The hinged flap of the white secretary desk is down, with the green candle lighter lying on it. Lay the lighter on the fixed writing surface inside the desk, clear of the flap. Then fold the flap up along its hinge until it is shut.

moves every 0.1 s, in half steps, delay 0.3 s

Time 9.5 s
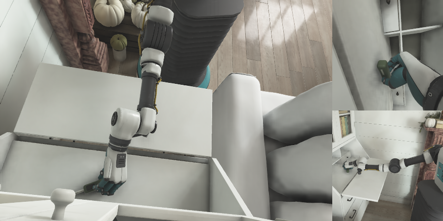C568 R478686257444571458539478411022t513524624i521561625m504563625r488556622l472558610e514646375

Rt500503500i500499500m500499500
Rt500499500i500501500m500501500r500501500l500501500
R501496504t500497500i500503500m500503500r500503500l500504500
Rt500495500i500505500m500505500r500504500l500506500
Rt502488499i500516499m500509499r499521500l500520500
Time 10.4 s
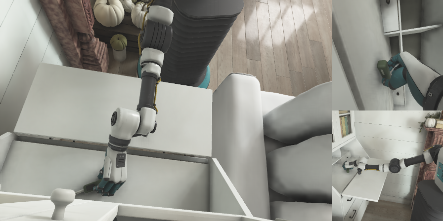C568 R478687257444571458539477411030t512521624i521565626m504567626r488559622l472562610e514646375

Rt505496500
R502494506t506497501
R502488506t506498501
R501478508
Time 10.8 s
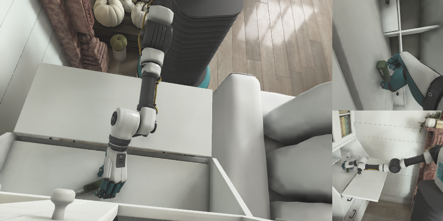C568 R478686257444571457539477411050t513513624i521577626m504577625r488576622l472579609e514646375

R502470510t504501500
R501462515t499504500
R505460518t497506500
R503464518t496505500
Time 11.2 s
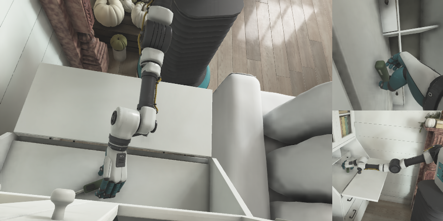C568 R478685257444571458539478411052t517510624i521577626m504577625r487577622l473579609e514647376

R502468516
R501476515
R502484512
R503490507
